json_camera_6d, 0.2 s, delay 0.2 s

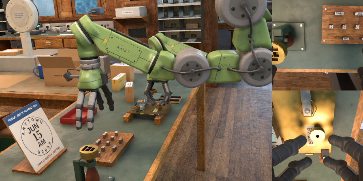R 94 53 1342, 0 99 10, 94 4 -33, 31, tips 18 -23 147, 18 24 147, -18 16 145, -18 -17 145. L -121 76 947, 7 95 30, 33 -31 89, 126, tips 18 74 147, 18 -74 147, -18 -74 147, -18 74 147. Base. Camera 535, -7 -95 -30
{"right": {"position": [0.094, 0.053, 1.342], "rotation": [0.331, -0.093, 0.939, 0.944, 0.038, -0.329], "gripper": 0.031, "thumb": [0.018, -0.023, 0.147], "index": [0.018, 0.024, 0.147], "middle": [-0.018, 0.016, 0.145], "ring": [-0.018, -0.017, 0.145]}, "left": {"position": [-0.121, 0.076, 0.947], "rotation": [-0.941, -0.037, 0.337, 0.332, -0.308, 0.892], "gripper": 0.126, "thumb": [0.018, 0.074, 0.147], "index": [0.018, -0.074, 0.147], "middle": [-0.018, -0.074, 0.147], "ring": [-0.018, 0.074, 0.147]}, "base": [0.000, 0.000, 0.000]}

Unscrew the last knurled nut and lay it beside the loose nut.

{"right": {"position": [0.071, 0.032, 1.339], "rotation": [0.782, -0.026, 0.623, 0.614, 0.199, -0.764], "gripper": 0.032, "thumb": [0.018, -0.024, 0.147], "index": [0.018, 0.024, 0.147], "middle": [-0.018, 0.023, 0.147], "ring": [-0.018, -0.023, 0.146]}, "left": {"position": [-0.121, 0.076, 0.947], "rotation": [-0.941, -0.038, 0.337, 0.332, -0.307, 0.892], "gripper": 0.126, "thumb": [0.018, 0.074, 0.147], "index": [0.018, -0.074, 0.147], "middle": [-0.018, -0.074, 0.147], "ring": [-0.018, 0.074, 0.147]}, "base": [0.000, 0.000, 0.000]}
